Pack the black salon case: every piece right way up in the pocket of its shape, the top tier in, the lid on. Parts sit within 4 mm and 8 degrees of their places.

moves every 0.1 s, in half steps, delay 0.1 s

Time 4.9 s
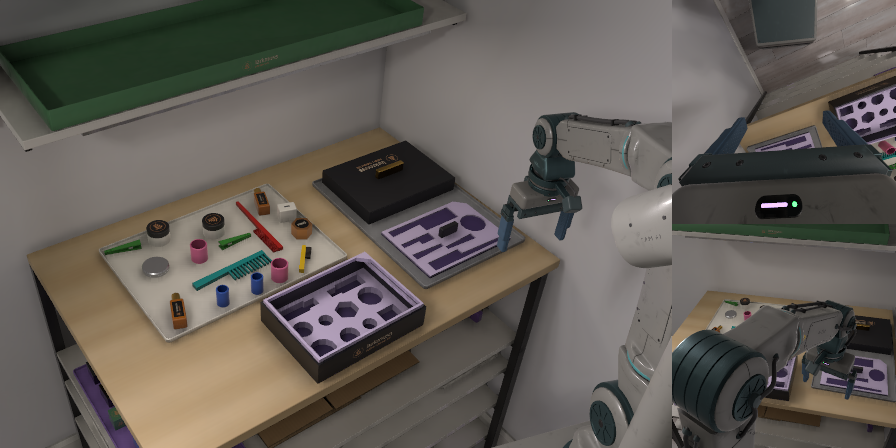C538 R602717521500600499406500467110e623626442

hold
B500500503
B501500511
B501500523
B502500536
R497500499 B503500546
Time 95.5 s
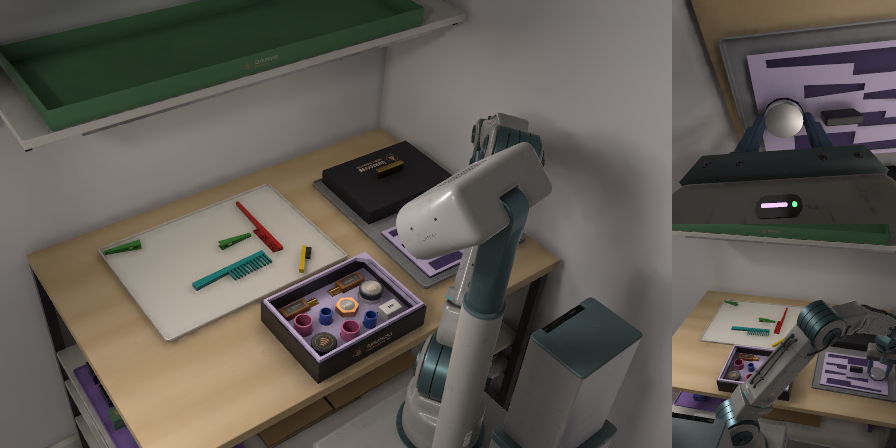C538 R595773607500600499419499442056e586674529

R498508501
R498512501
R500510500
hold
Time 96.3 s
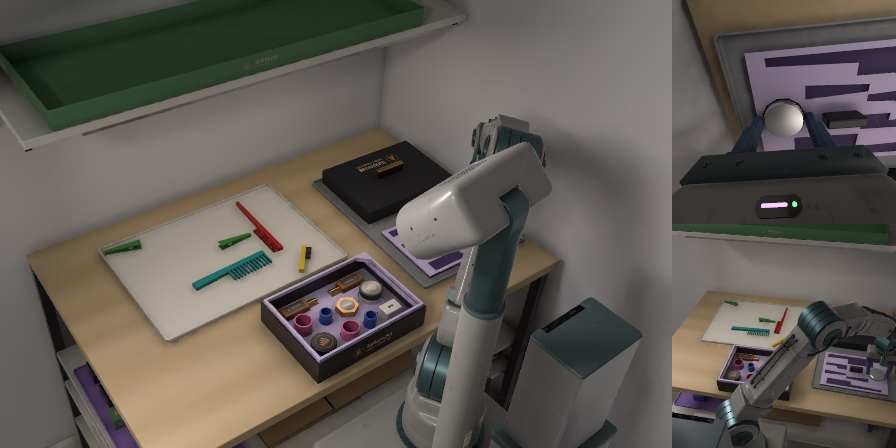C538 R595775607499600501419499441066e587674529

hold
R500492500
R500468500
R493442500
R467424498
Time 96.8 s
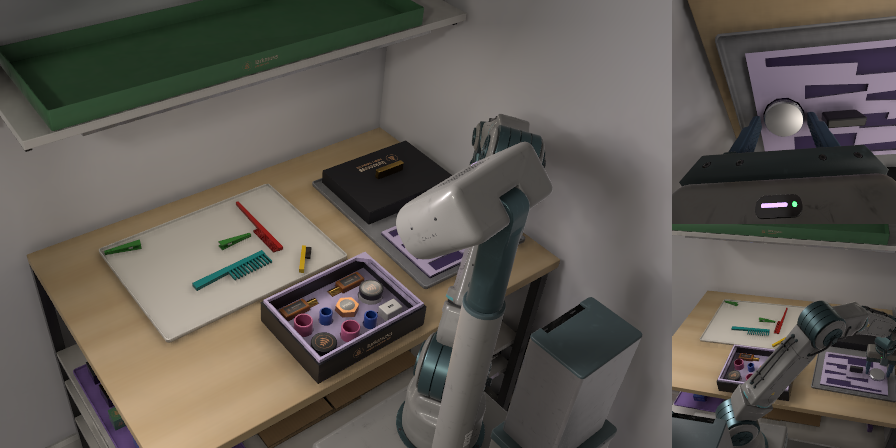C538 R595773607499600501419499441066e587674529

R435426496
R399452493
R377482490
R365498490
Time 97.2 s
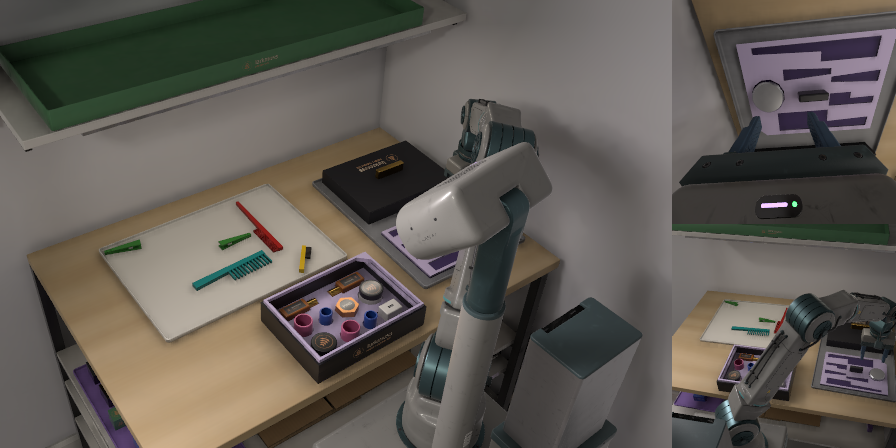C538 R584759607499600501419500441066e581669524

R364500488500500500489
R365498490
R365500490498498501491
R365498490e458506511
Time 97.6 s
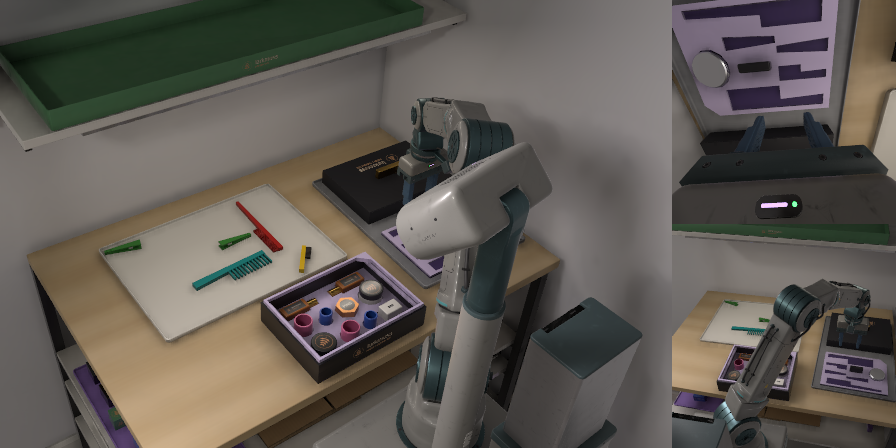C538 R557759604499600501419500441055e570667523

R367500489500500500491e457508513
R367498489500500500500
R365498490500498500491
R365500490
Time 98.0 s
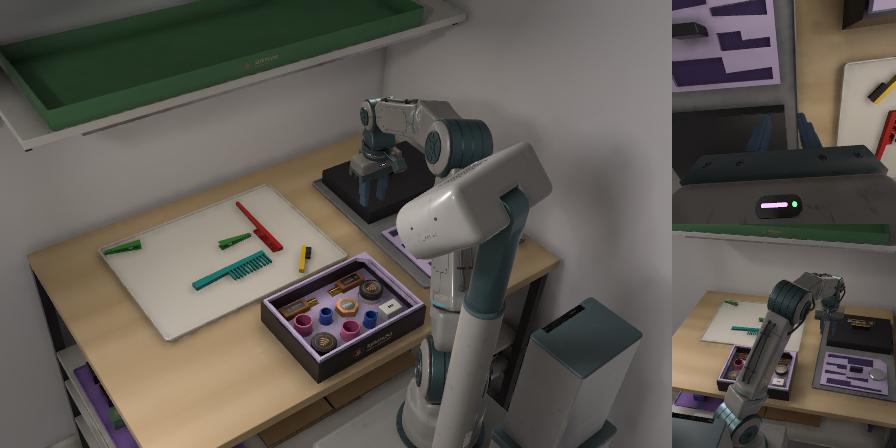C538 R530759602499600501419500441037e561668525

R365498490500500500495
R367500489
R367498489
R367500489
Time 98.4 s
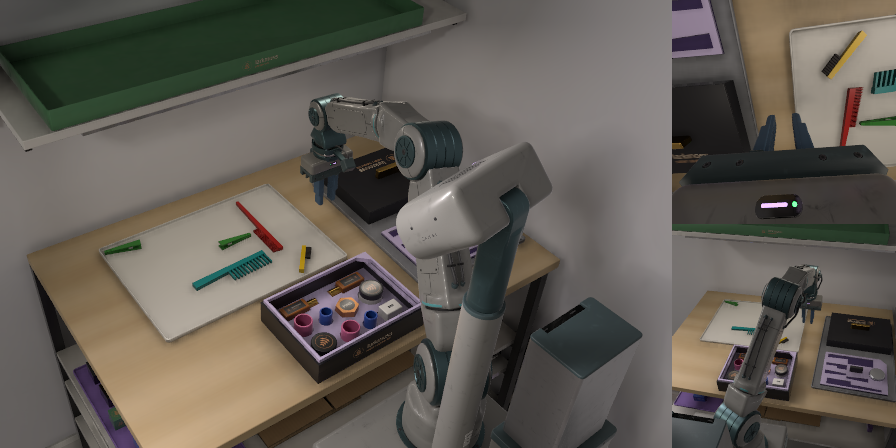C538 R503758600500600500420500440023e549673529

R369502490500498500500
R381512490
R403520491
R434526494
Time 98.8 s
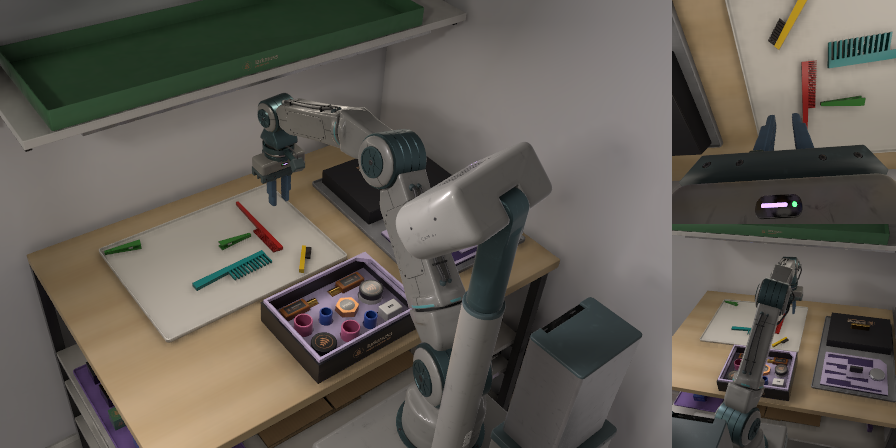C538 R477759597500600500420500440023e534681533

R462526499
R484516500
R496506500
hold
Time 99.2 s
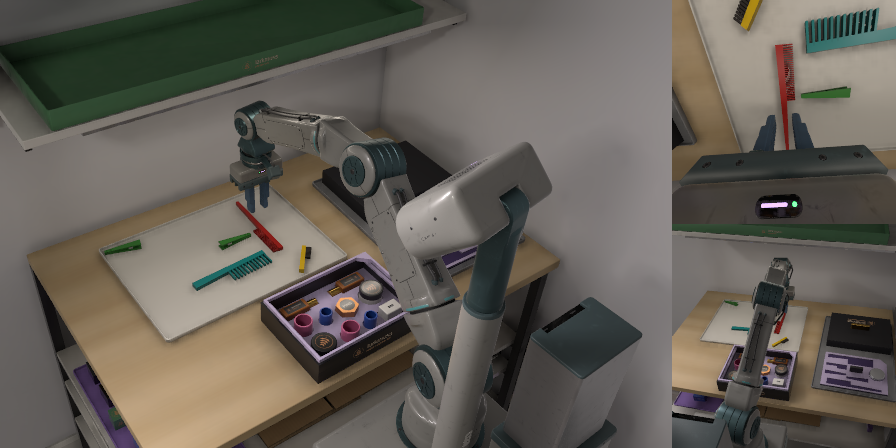C538 R468764597500600500420500440023e527687535

hold
R500520500498500501500
R500540500
R502554499
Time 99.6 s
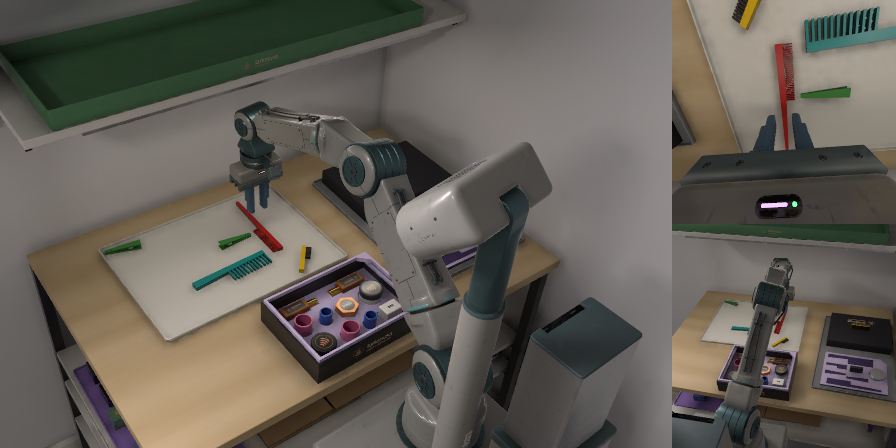C538 R468765597500600500420500440023e528687535

R500550500
R502540499
R500528500500500500477
R500512500
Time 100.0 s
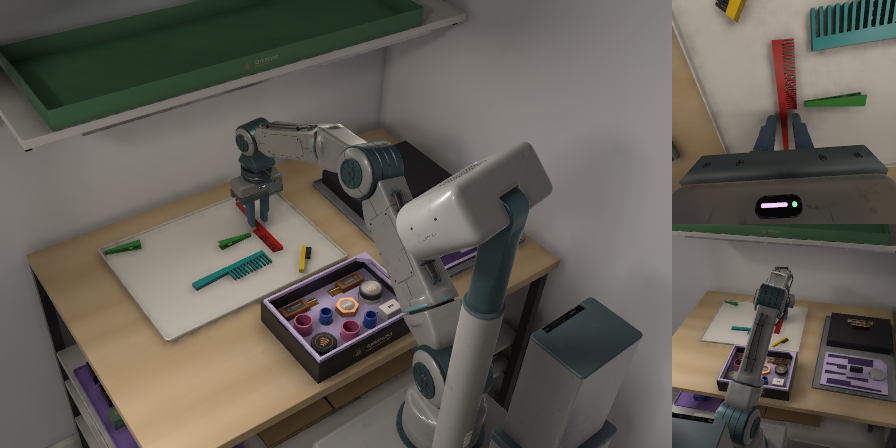C538 R468775597500600499420499440023e527690537

hold
hold
R501498502
R504478500500502500500
R517454497500506500500
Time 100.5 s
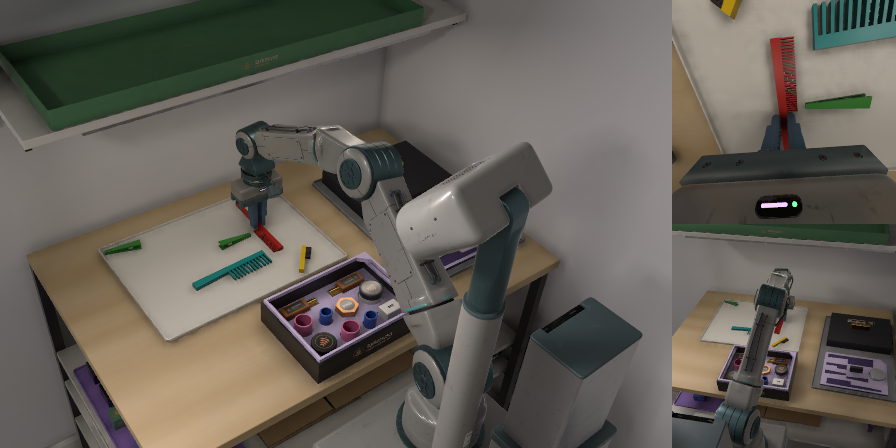C538 R468776597500600499420499440009e527690537

R560444491500522500500
R603456487500538500500
R631468483500548500500e578426460
R636472480500550500500
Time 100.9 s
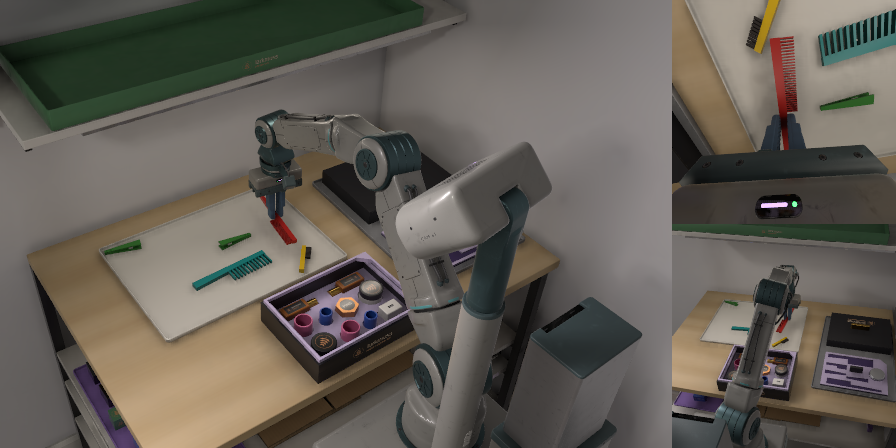C538 R482767595500600500411499455009e534681532

R636476480497550499500
R636476480497552499500
R634476481499552498500
R634476481499550498500
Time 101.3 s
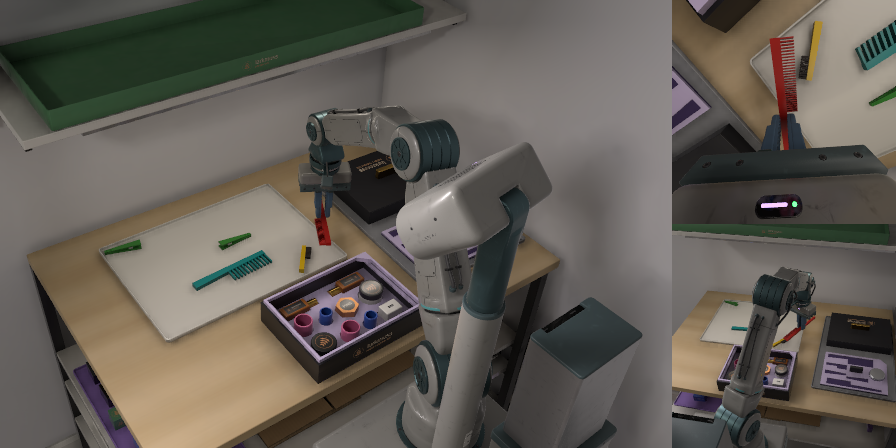C538 R509762591500600499401500490009e548668523

R634478481500550500500
R636484480498550501500
R636494480499552498500
R635508482499550498500
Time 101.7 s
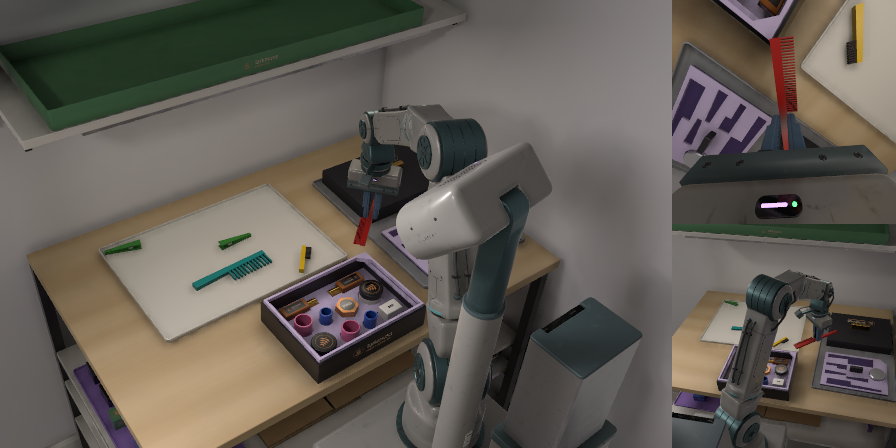C538 R536758587499600499403499524009e557661512

R634520481499550498500
R636526480500550500500
R634530481500550500500
R631534483500550500500
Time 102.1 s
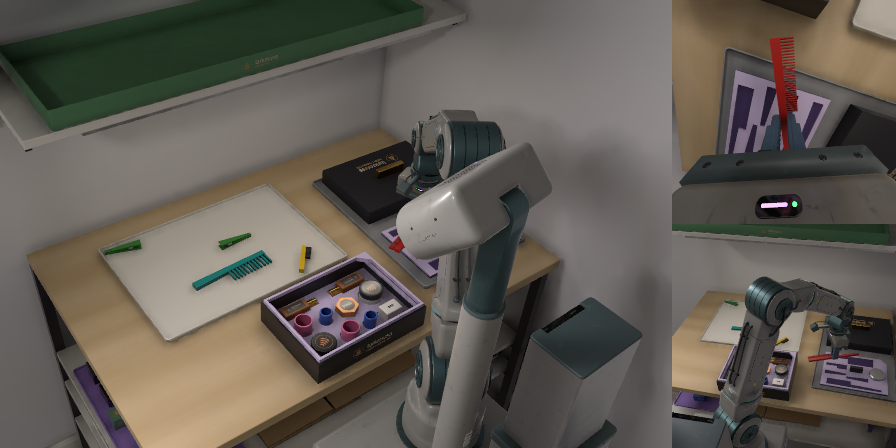C538 R563762583499600499417500556009e564658508

R619538482499546498500
R601538483499538498500
R572536489499526498500
R544532493500516500500
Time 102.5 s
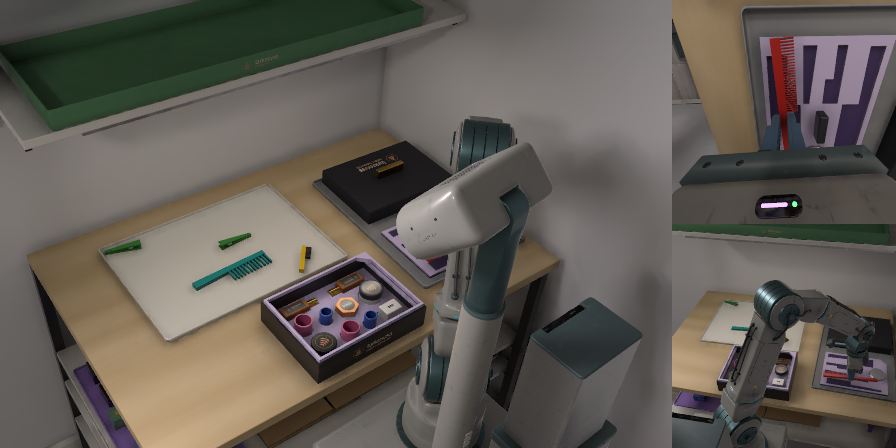C538 R585769580499600499438501578009e569659510

R518518499
R506506499
hold
hold
R500500500
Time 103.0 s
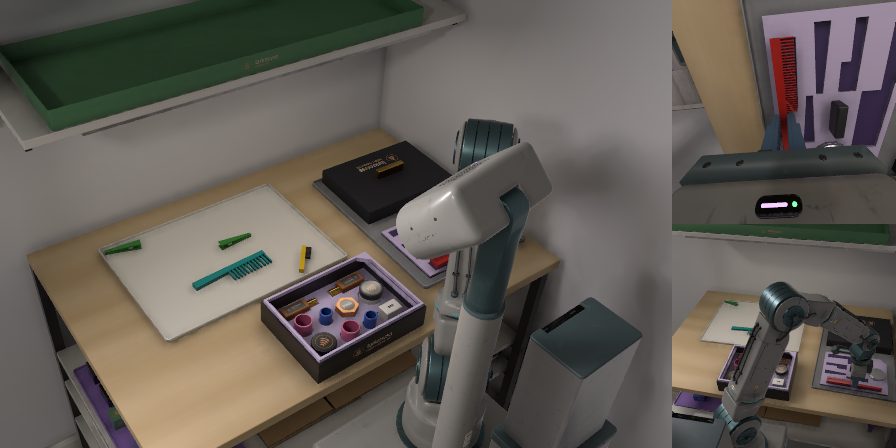C538 R589773580499600499441500581009e571661512

R500502500500502500500
R500506500
R498510501
R500512500
R500510500
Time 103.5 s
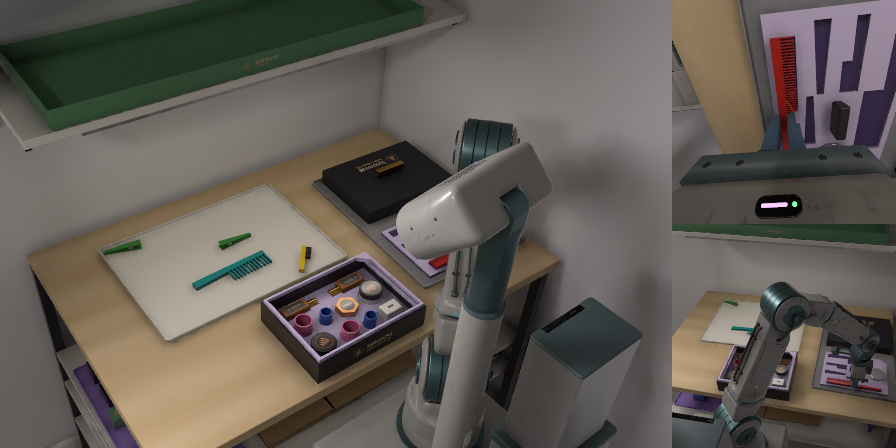C538 R589774580499600499442500581009e571661513

hold
hold
R500500500500500500510
hold
hold
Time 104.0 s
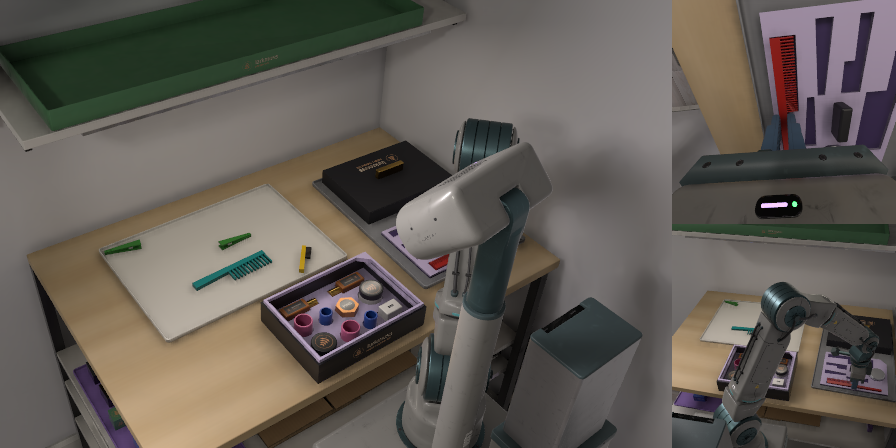C538 R589775580499600499442500581020e571661513

hold
R498494501
R493472500
R475452496
R433450488
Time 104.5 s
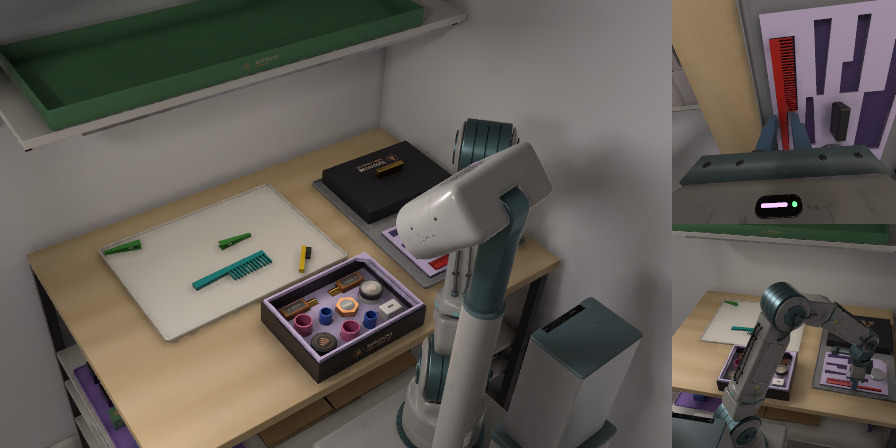C538 R589773580499600499442500581019e571661512

R392462481500498500500
R369474476
R366478476500498500500
R364480477498498501500
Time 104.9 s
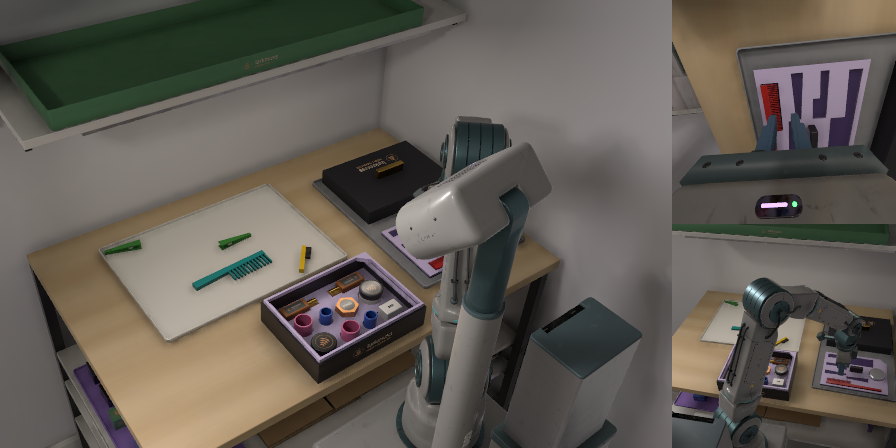C538 R571765576500600500441500581019e565657504

R364480477498496501503
R363482475
R365482474
R365486474500498500500
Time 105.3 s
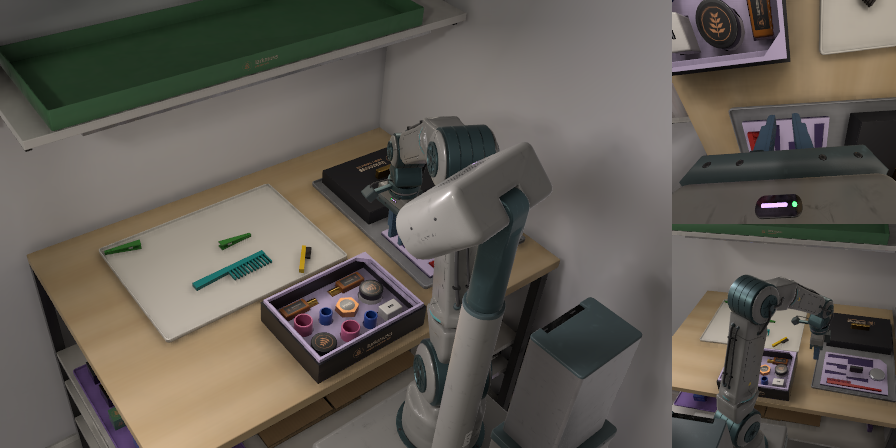C538 R544761571500600499440501580022e559655499

R364492477e473504506
R364496477500496500500
R366498476501496502504
R363498475
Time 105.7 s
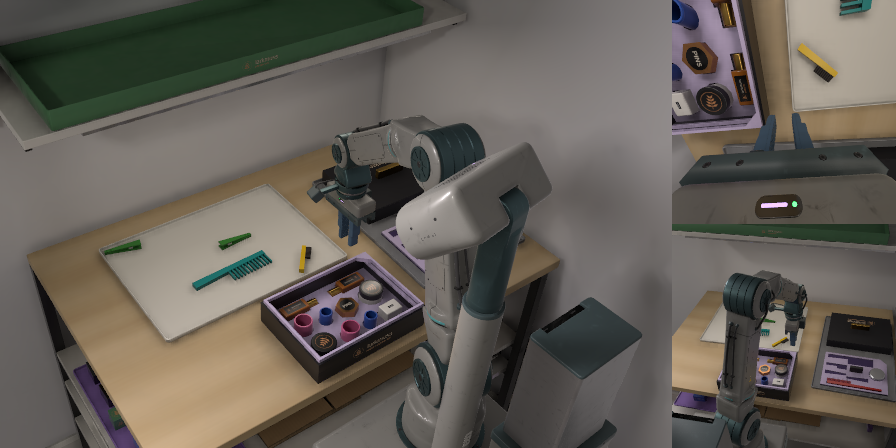C538 R517759566501600499439501579022e553656499

R363498475
R364498477498498501500
R363500475498496501500
R363500475
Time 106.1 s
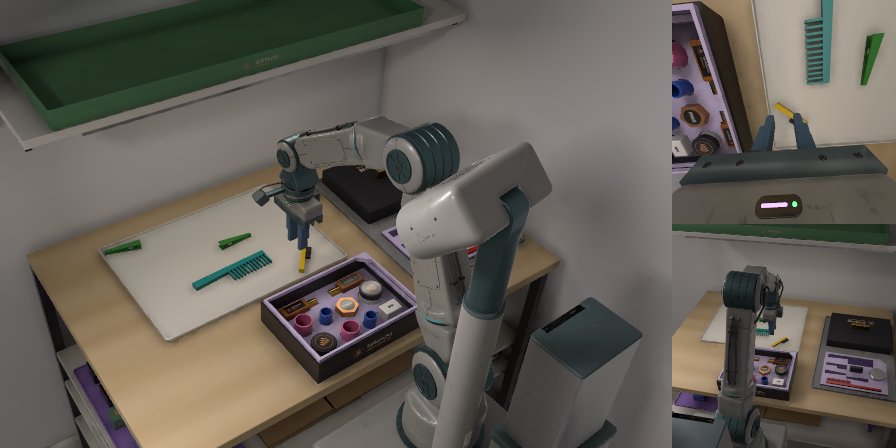C538 R489758561500600499438501578026e542660503

R368502475
R379508478501498502500
R398518480
R430526487500498500500
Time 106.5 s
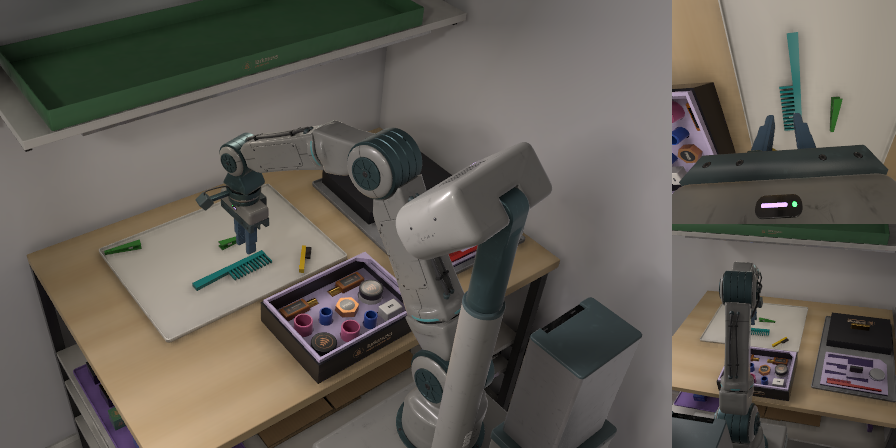C538 R463759556501600499436501577026e529667508

R459528493
R483518498
hold
hold
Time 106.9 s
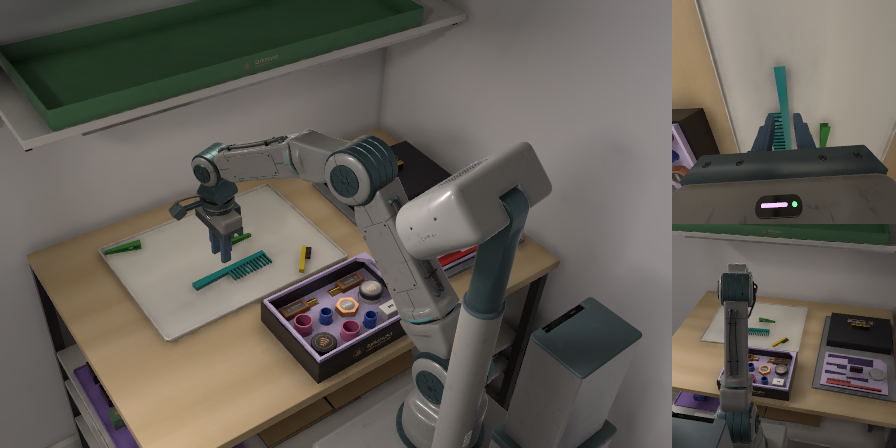C538 R453764554501600499436502576026e521672510

hold
R500504500
R500520500
R503538501
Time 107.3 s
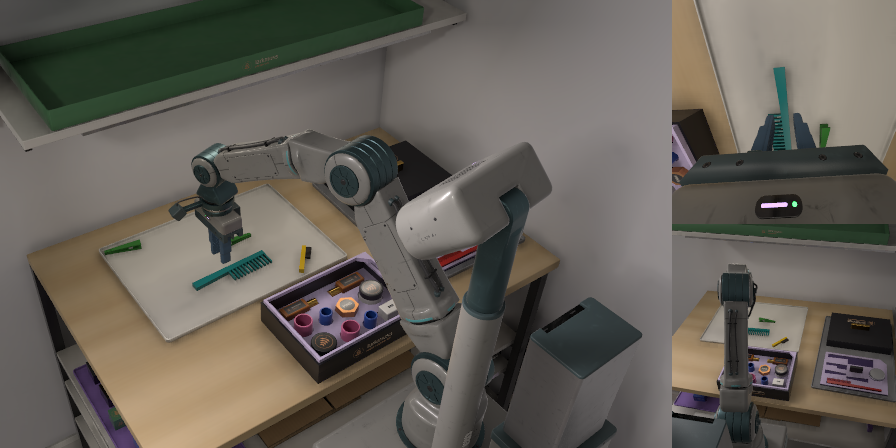C538 R453764554501600499436501577026e521672510

R503552501
R500552500
R500542500
R500526500503498501474e497508511
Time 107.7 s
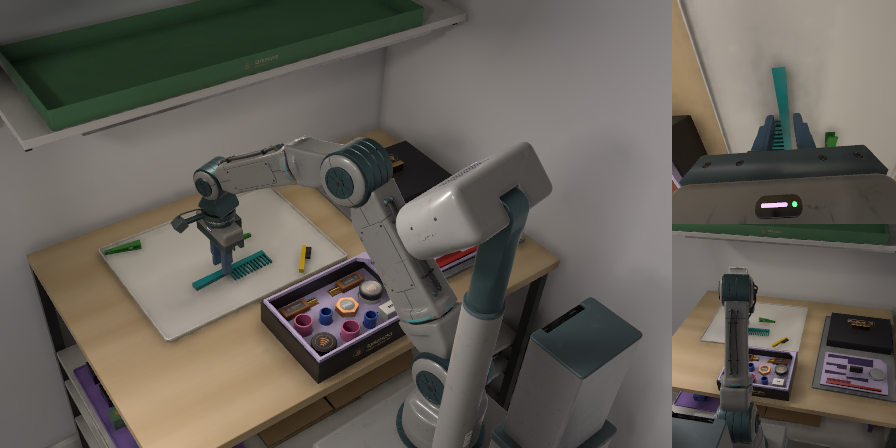C538 R453773554501600499436501577026e519674512

R502512499
R500504500500500500500
hold
R500496500
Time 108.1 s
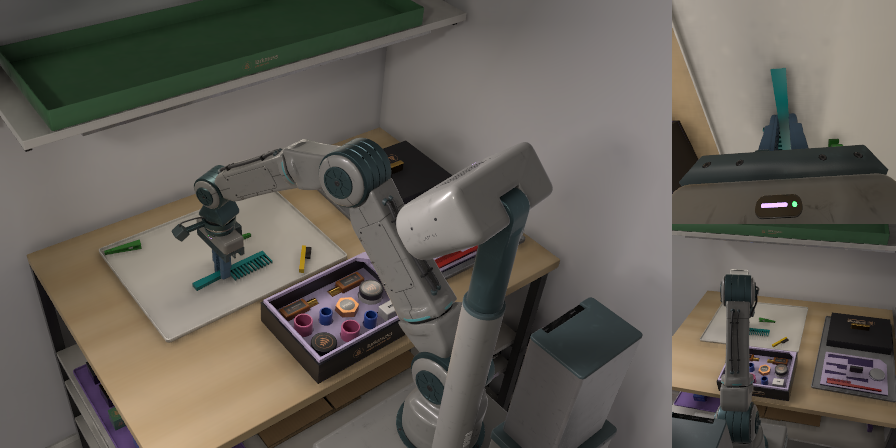C538 R453776554501600500435501576013e519675513

R505476501
R516454507
R551448524
R587462540500502500500
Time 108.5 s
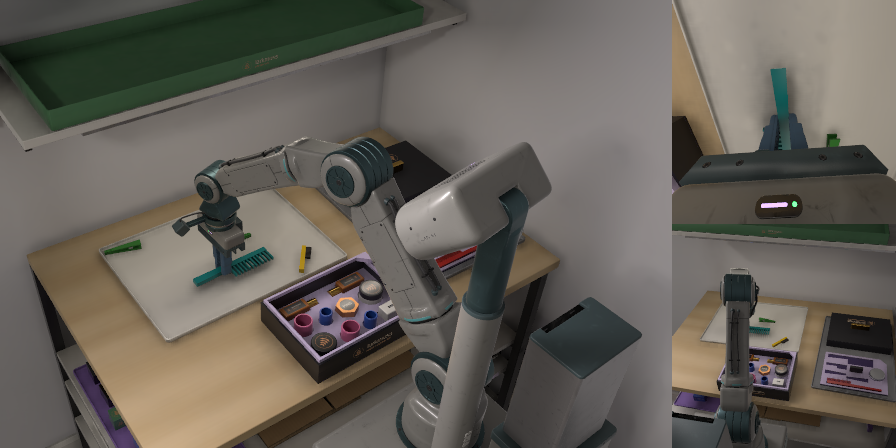C538 R454772555501600499435501576013e520673512

R613480553
R619492554500504500500
R619498554
R619498554
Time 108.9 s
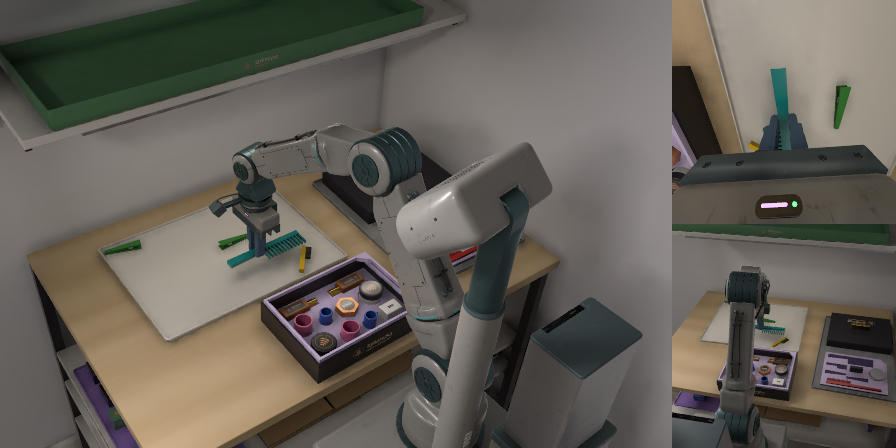C538 R474767564500600499436501577013e532667512

R619500554499502498500
R619500554500504500500
R619500554
R621500555500502500500e550494515
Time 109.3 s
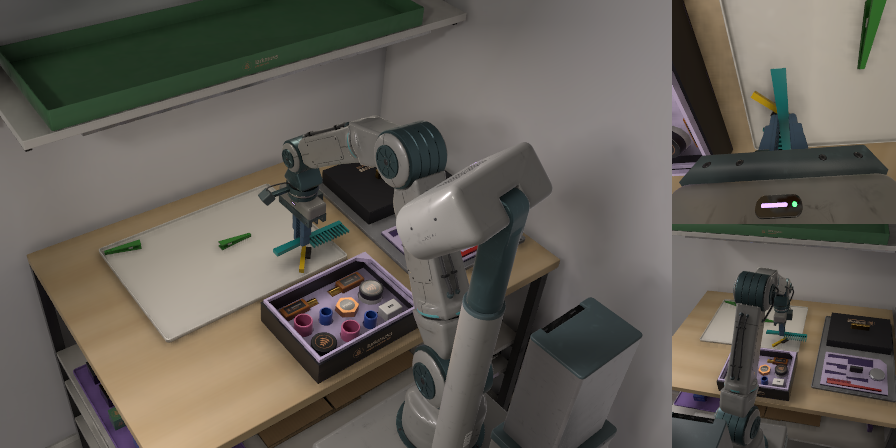C538 R497767575500600499438501578013e542664513

R620500553499502498500e548498519
R619502554
R619500554502504499500
R619500554
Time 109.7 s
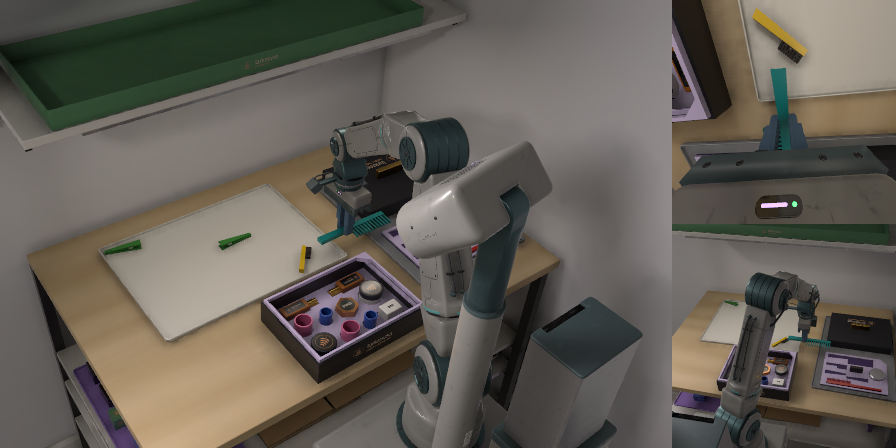C538 R521767585500600499439501579013e551663516

R620500553500504500500
R618502552
R607510549
R593518541502502499500
